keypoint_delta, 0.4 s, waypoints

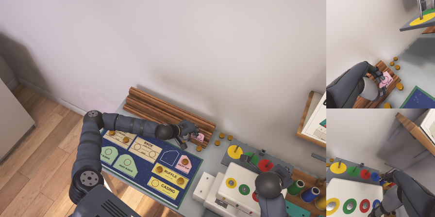R 360 977 327, 0 100 0, 80 0 61, 96, tips 15 -12 123, 21 106 124, 4 106 125, -13 107 122, -28 104 102. L 121 1211 630, 25 97 3, -75 21 -63, 16, tips 15 -31 124, 24 -62 125, 6 -62 125, -10 -40 66, -22 -39 60. Camera 2085, -2 83 55, 100 2 0

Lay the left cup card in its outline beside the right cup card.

R500500500 L535498523513499500498497524t500500500i500500500m500500500r500500500l500500500
